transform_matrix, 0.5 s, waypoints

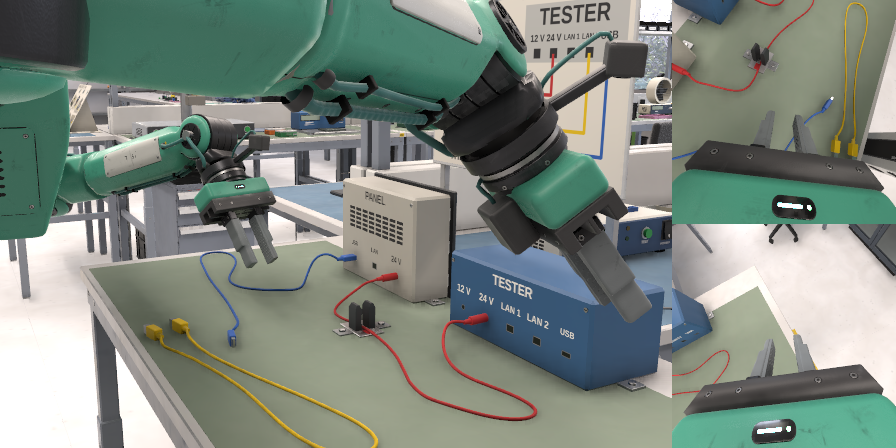R 497 -464 206, 59 -16 -79, -27 -96 -1, 28. L 417 168 92, 21 -57 -80, -94 -35 0, 28. Base. Camera 108 -863 368, 38 90 -21, 92 -39 0
right matrix: 0.765 -0.265 0.588 0.497 -0.214 -0.964 -0.157 -0.464 0.608 -0.006 -0.794 0.206; gripper: 0.028
left matrix: 0.284 -0.936 0.210 0.417 -0.744 -0.353 -0.567 0.168 0.605 0.005 -0.796 0.092; gripper: 0.028
base: 0.000 0.000 0.000

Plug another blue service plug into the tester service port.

right matrix: 0.765 -0.265 0.588 0.497 -0.214 -0.964 -0.156 -0.464 0.608 -0.006 -0.794 0.206
left matrix: -0.099 -0.991 -0.086 0.353 -0.784 0.132 -0.606 0.117 0.613 0.008 -0.790 0.073
